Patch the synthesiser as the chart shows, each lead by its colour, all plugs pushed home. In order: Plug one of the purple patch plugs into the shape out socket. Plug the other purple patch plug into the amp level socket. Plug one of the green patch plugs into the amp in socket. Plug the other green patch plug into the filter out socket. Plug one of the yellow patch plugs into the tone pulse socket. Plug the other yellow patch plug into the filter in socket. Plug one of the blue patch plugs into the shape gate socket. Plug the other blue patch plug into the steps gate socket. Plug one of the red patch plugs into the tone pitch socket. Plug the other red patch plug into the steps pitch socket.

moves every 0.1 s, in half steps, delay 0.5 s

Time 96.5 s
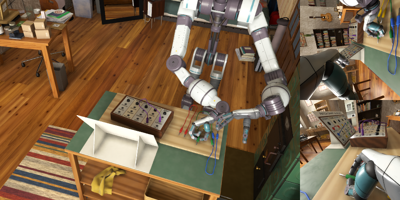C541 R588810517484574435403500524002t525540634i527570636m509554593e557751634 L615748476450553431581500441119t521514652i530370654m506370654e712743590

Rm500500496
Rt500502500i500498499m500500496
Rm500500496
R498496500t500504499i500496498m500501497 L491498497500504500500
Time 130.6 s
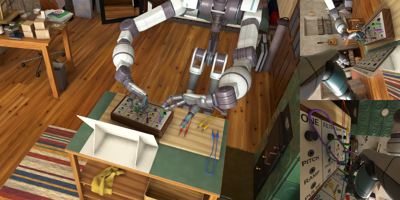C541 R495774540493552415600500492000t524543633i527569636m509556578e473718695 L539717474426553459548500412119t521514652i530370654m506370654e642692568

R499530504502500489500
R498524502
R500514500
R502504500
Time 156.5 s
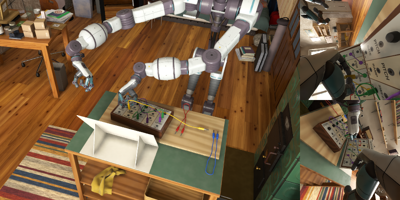C541 R406762573474587458585500448035t523520640i523596641m509554593e468696688 L481773547524551418596500528000t524457633i528430636m509445579e605717598

hold
L498502500505500503500
L496508503510500509500
L497514505514500512500
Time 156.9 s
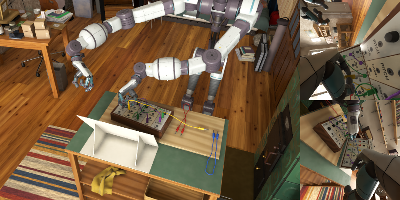C541 R406762573474587458585500448035t523520640i523596641m509554593e468696688 L481773547523551417596500527000t524457633i527430636m509444577e605717597

L497522507516500513500
L497524505512500510500
L498524502505500505500
L498518500
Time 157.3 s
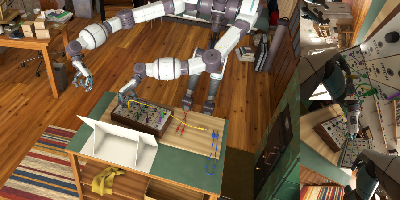C541 R406762573474587458585500448035t523520640i523596641m509554593e468696688 L481773547523552418596500527000t524457633i527430636m509444578e606717597

hold
hold
hold
hold
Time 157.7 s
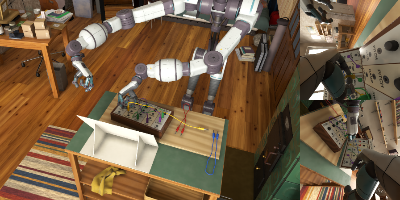C541 R406762573474587458585500448035t523520640i523596641m509554593e468696688 L480778548518562424596505528000t524457633i527430636m509444578e608720597

hold
L500500502
L500502502498500500500
L502504502496500499500
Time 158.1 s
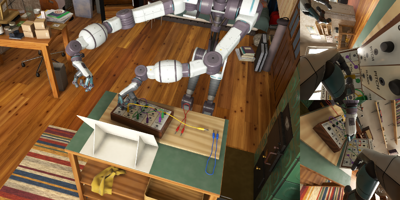C541 R406762573474587458585500448035t523520640i523596641m509554593e468696688 L480780548518562424596506528000t524457633i527430636m509444578e608721598

L502504502
L500504502
L500506500
L500510500
L500510500
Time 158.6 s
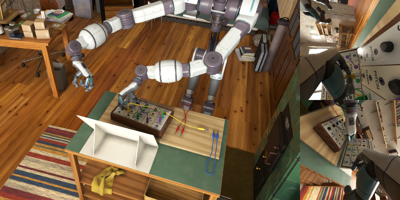C541 R406762573474587458585500448035t523520640i523596641m509554593e468696688 L480780548518562424596506527000t524457633i527430636m509444578e608722598

L500508500
hold
L500500500
hold
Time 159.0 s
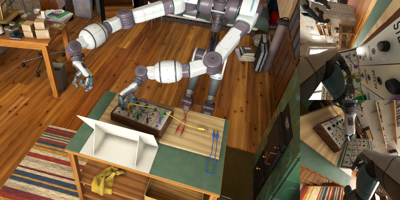C541 R406762573474587458585500448035t523520640i523596641m509554593e468696688 L480781549518561423596506527000t524457633i527430636m509444578e608722598

hold
L500504500
L500510500
L500514500
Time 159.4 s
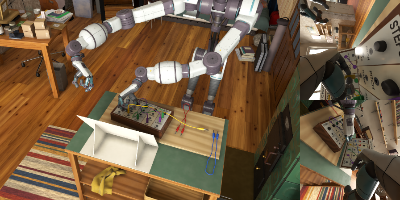C541 R406762573474587458585500448035t523520640i523596641m509554593e468696688 L480783549518561423596506527000t524457633i527430636m509444578e607723599

L500518500t501490495i502510494
L500522500t502487494i503512493
L500522498t502486493i503514491
L502522500t503484492i503516490
L502526500t504482491i503518489
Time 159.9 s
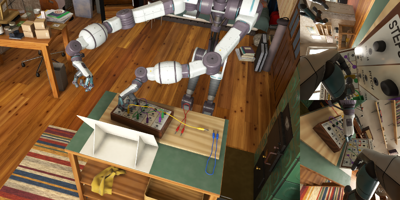C541 R406762573474587458585500448035t523520640i523596641m509554593e468696688 L480784549518561423596506527000t524457633i527430636m509444578e607723599

L502528498t505480490i504520487
L502530498
L500524498
hold
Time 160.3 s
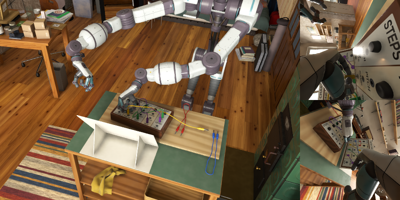C541 R407762573474587457585500448035t523520640i523596641m509554593e468696688 L480786549518561423596507527000t522457633i528430636m509444578e606724601

hold
hold
hold
L500508498t503490496i501511494
